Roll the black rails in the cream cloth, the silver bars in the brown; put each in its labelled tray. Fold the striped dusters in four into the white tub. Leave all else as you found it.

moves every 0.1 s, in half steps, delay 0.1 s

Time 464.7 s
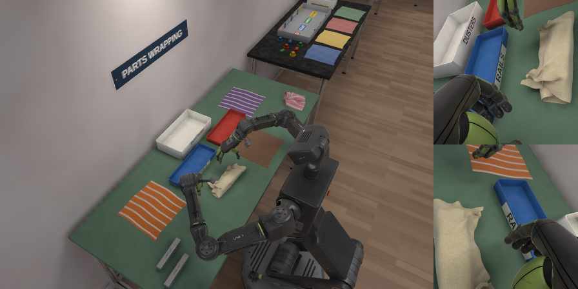C547 R515828519507600494402506482088t515495624i521598626m504598626r487599622l473596606e596797569 L477825469508600496501496400038t515480624i521427625m504427625r488426621l473424609e491798378

R499500472505532504500 L496494479501486506500
R499500472507532503500 L496494479501484506500
R499500475507530503500 L497494480501484506500
R499502475505530504500 L498492478501484506500
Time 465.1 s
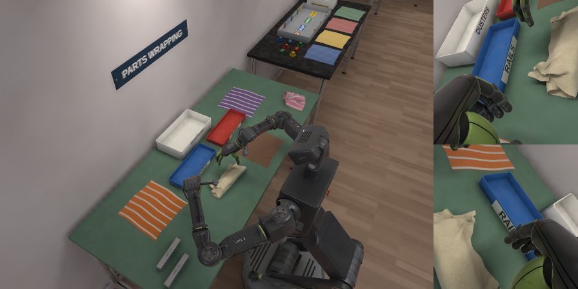C547 R514828513503600497400504506088t515495624i521598626m504598626r487599622l473596606e590797566 L476824465504600498513498401038t515480624i521427625m504427625r488426621l473424609e493797372

R500502477505532504500 L498492478503484505500
R500504477505532504500 L496492479502482503500
R500512477504532502500 L496494479499480503500
R501520478500532500500 L497494476499478503500
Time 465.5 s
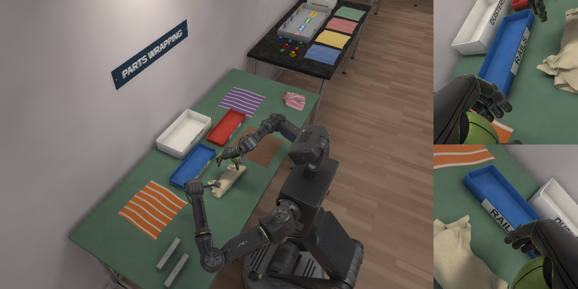C547 R514829508500600500405500530088t515495624i521598626m504598626r487599622l473596606e581797561 L474823460501600500526500403038t515480624i521427625m504427625r488426621l473424609e496796366

R502526480500530500500e463508471 L497494476500476500500
R501530483500530500500 L497494476500476500500
R502526487500524500500 L498494482500482500500
R502518492500516500500e483500484 L500494488500488500500
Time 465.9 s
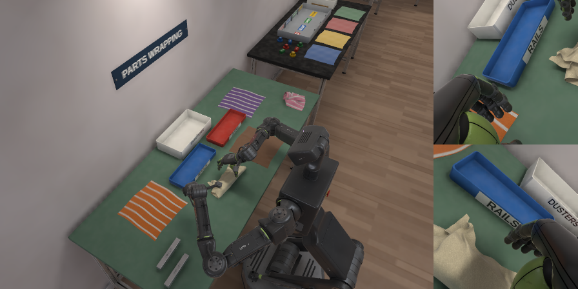C547 R513835503500600500415500552088t515495624i521598626m504598626r487599622l473596606e573800555 L473822454500600500542500409038t515480624i521427625m504427625r488426621l473424609e499795361

R502508496500508500500e491492494 L501496495498494501500
hold
L503498501500500500500
hold
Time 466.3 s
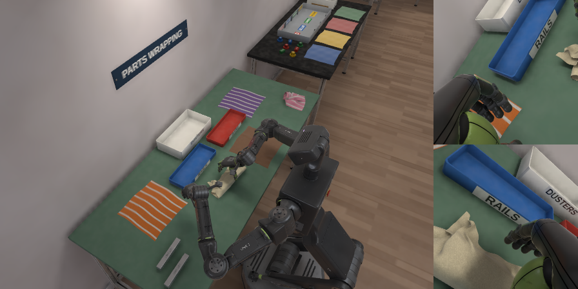C547 R513838502500600500419500558088t515495624i521598626m504598626r487599622l473596606e571800553 L473821453500600500548500412038t515480624i521427625m504427625r488426621l473424609e499794360

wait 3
L503498501
hold
R504500502 L504498502
hold
L504498502
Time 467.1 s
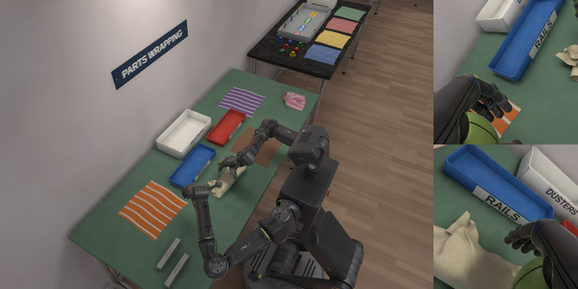C547 R513838502500600500419500558088t515495624i521598626m504598626r487599622l473596606e572800554 L473821453500600500548500412038t515480624i521427625m504427625r488426621l473424609e499794359

hold
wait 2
R503502501
R503506501500502500500
R503510501
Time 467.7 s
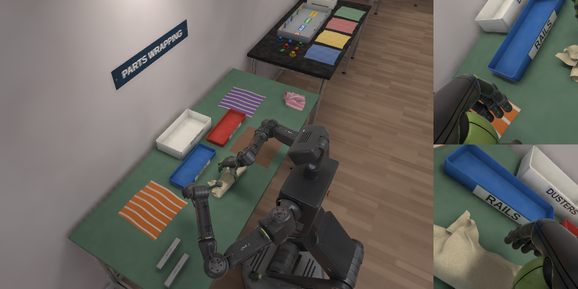C547 R514839502500600500419500558088t515495624i521598626m504598626r487599622l473596606e572800554 L473822453500600500548500412038t515480624i521427625m504427625r488426621l473424609e499794360

R503510498
R503510498
R504508500
R503508501500502500500
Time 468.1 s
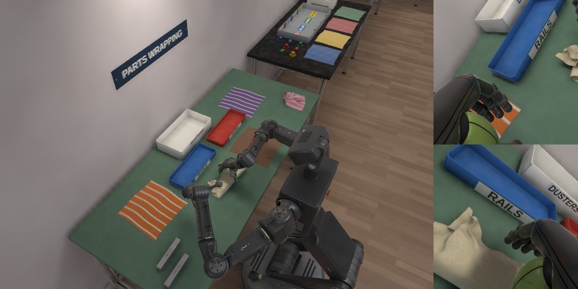C547 R514841502500600500419500559088t515495624i521598626m504598626r487599622l473596606e572802553 L473822453500600500548500412038t515480624i521427625m504427625r488426621l473424609e499794360

R503510501
R504510500
R504508500
R504508500501502502500
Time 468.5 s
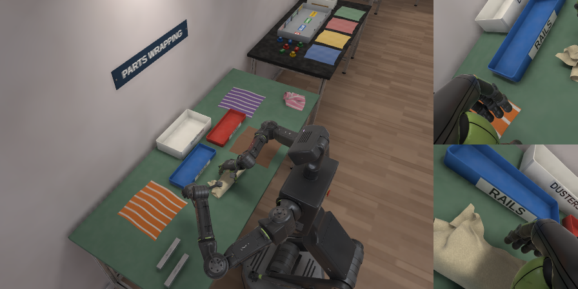C547 R514844502501600500420500560088t515495624i521598626m504598626r487599622l473596606e572803553 L473822453500600500548500412038t515480624i521427625m504427625r488426621l473424609e499794360

R503510501
R502510499500502500500
R502510499
R504508500500502500500
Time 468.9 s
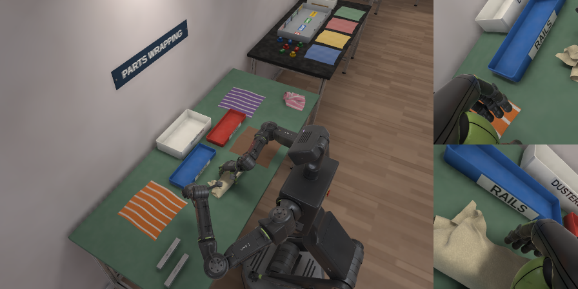C547 R514846501500600500421500561088t515495624i521598626m504598626r487599622l473596606e572805553 L473822453500600500548500412038t515480624i521427625m504427625r488426621l473424609e499794360

R504508500
R503510501
R501510502
R501508502
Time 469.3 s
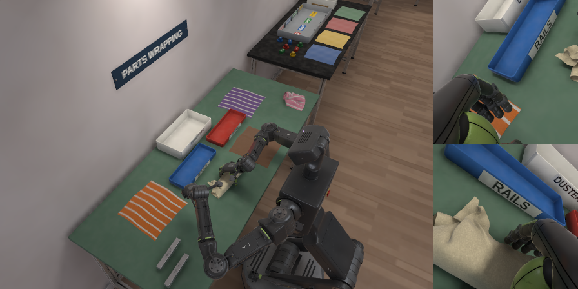C547 R514849501500600501421500561088t515495624i521598626m504598626r487599622l473596606e572806552 L473822453500600500548500412038t515480624i521427625m504427625r488426621l473424609e499794360

R503508501
R503510501
R503506501
R503502501
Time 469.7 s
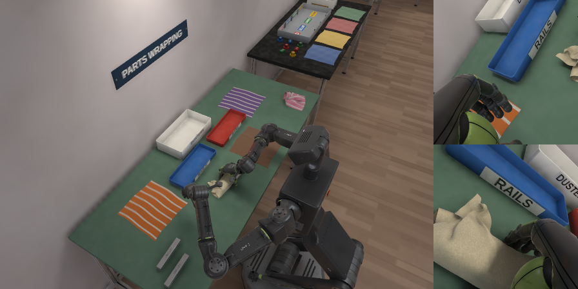C547 R514851501501600501421500561088t515495624i521598626m504598626r487599622l473596606e573808552 L473822453500600500548500412038t515480624i521427625m504427625r488426621l473424609e499794360

hold
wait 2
Rt500506500i500496500m500496500r500496500l500495502
hold
Rm500496500r500496500l500494502
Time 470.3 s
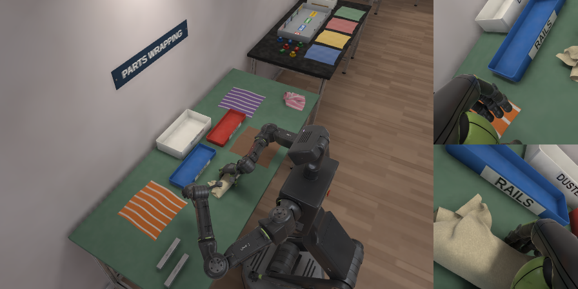C547 R514851501500600501421500561087t515496624i521597626m504598626r487598622l473595607e573808552 L473822453500600500548500412038t515480624i521427625m504427625r488426621l473424609e499794360

Rt500505500i500497500m500496500r500496500l500495501
Rt500505500i500496500m500496500r500496500
Rt500505500m500496500r500496500
Rt500505500i500497500m500495500r500495500l499502499
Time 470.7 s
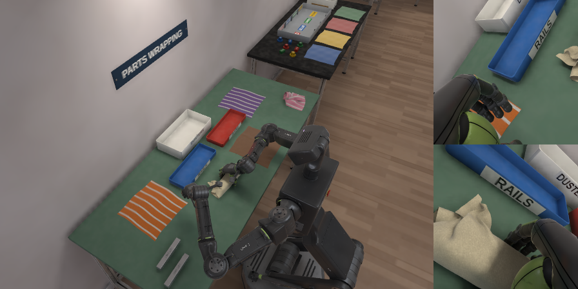C547 R514851501500600501421500561074t515503624i521592626m504592626r488593622l474584611e573808552 L473822453500600500548500412038t515480624i521427625m504427625r488426621l473424609e499794360

Rt500505500i500496500m500495500r500495500l499503498
Rt500505500m500495500r500495500l499503498
Rt500505500i500497500m500495500r500495500l499508498
Rt500505500i500496500m500495500r500495500
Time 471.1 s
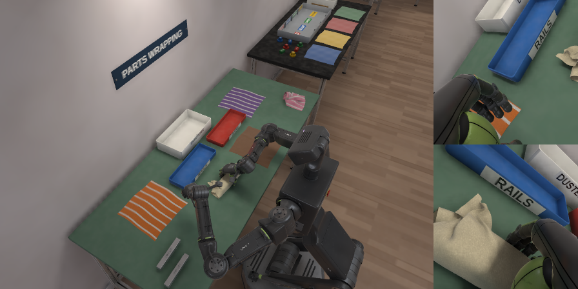C547 R514851501500600501421500561063t515509624i521587626m504587626r488587622l474582611e573808552 L473822453500600500548500412038t515480624i521427625m504427625r488426621l473424609e499794360

Rt500504500m500495500r500495500
Rt500504500i500496500m500495500r500495500
Rt500504500i500496500m500494500r500495500
Rt500504500i500496500m500494500r500495500
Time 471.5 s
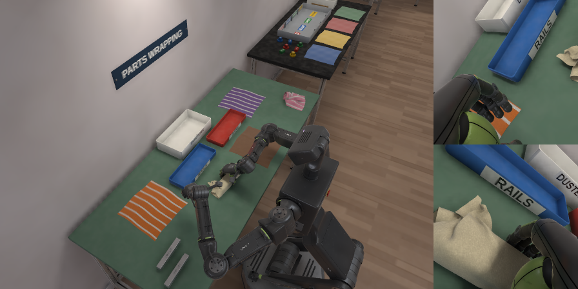C547 R514851501500600501421500561053t515514624i521583626m504581626r488581622l473590609e573808552 L473822453500600500548500412038t515480624i521427625m504427625r488426621l473424609e499794360

Ri500496500m500494500r500495500
Rt500503500i500495500m500494500r500495500
Rt500503500i500495500m500494499r500495500
Rt500499500i500494500m500493499r500495500
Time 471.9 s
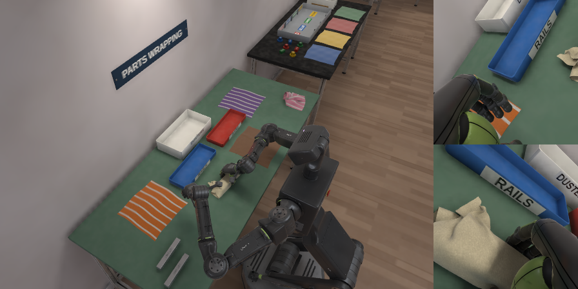C547 R514851501500600501421500561044t515518624i521578626m504575626r488575622l473590609e573808552 L473822453500600500548500412038t515480624i521427625m504427625r488426621l473424609e499794360

Ri500494500m500493499r500494500
Ri500494500r500494500
Ri500493500m500494500r500494500
Rt500501500i500493500m500494500r500494499
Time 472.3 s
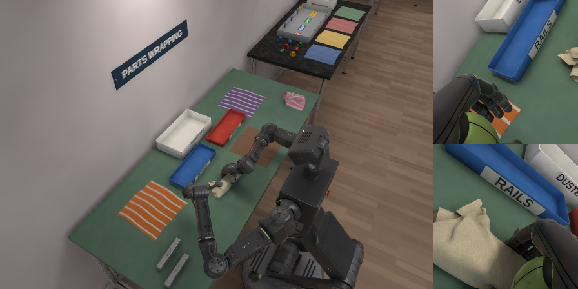C547 R514851501500600501421500561041t515515624i521572626m504570626r488569622l473590609e573808552 L473822453500600500548500412038t515480624i521427625m504427625r488426621l473424609e499794360

Rt500501500i500492499m500493499r500493499
Ri500491499m500493499r500493499
Rt500502500i500492499m500493499
Rt500502500i500493499m500493499r500494500
